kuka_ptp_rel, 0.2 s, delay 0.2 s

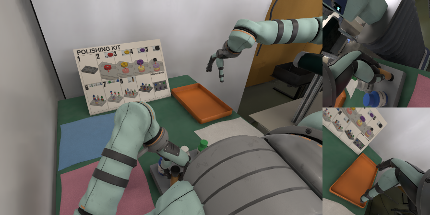R joints 96 45 -77 96 -146 90 -130, 576 -61 210, 0 0 -100, 100 0 0, 81, tips 13 -10 103, 18 89 104, 3 90 105. L joints 10 45 -2 135 142 -133 -10, 261 223 98, 0 0 -100, 40 92 0, 17, tips 13 -22 104, 18 -51 105, 4 -52 105. Torso joints 241. Base. Camera -11 349 532, 78 -25 -58, -30 -95 0

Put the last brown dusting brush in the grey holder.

L: PTP_REL {A1 -0.10, A2 -0.11, A3 -0.05, A4 -0.07, A5 -0.16, A6 -0.04, A7 -0.13}
L: GRIP(1.8)
